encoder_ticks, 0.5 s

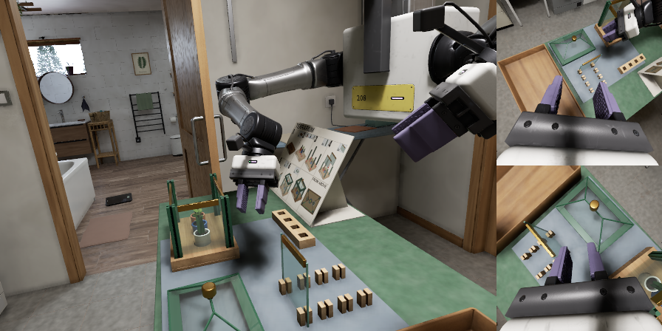R joints 84 13 -103 93 -128 47 50, 569 93 203, 46 45 -77, 72 -70 2, 28. L joints -14 121 -6 116 -9 23 -78, 475 373 362, 50 -59 -64, -77 -64 -1, 53. Torso joints 421. Camera 827 622 450, -43 -87 -26, -88 46 -9
3006,2199,881,3103,594,2585,2621,28,1884,3420,1978,3372,1947,2312,1166,53,421

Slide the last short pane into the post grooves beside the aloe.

3031,2131,846,3025,825,2454,2285,28,1888,3422,1976,3372,1948,2315,1168,53,419
